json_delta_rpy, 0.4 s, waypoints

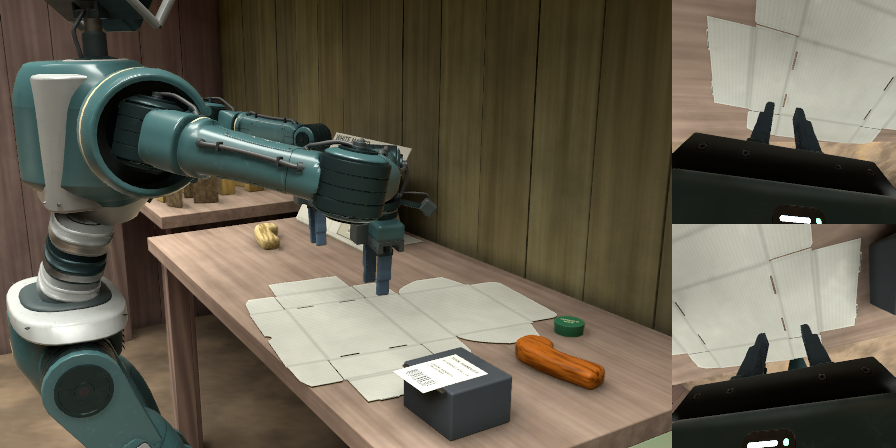R 417 -227 143, 1 9 -100, -15 -98 -9, 46. L 459 71 143, -1 -9 -100, -14 -99 9, 27. Base. Camera -193 -1217 543, 46 85 -25, 88 -48 -1

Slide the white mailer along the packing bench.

{"right": {"position": {"x": 0.7, "y": 0.4, "z": -8.5}, "rotation": {"roll": 0.0, "pitch": -0.1, "yaw": 0.1}, "grip": 0.00}, "left": {"position": {"x": 0.1, "y": -0.1, "z": -8.7}, "rotation": {"roll": 0.4, "pitch": 0.3, "yaw": 0.0}, "grip": 0.00}, "base": {"forward": -0.1, "left": -0.1, "turn_left": 0.0}}
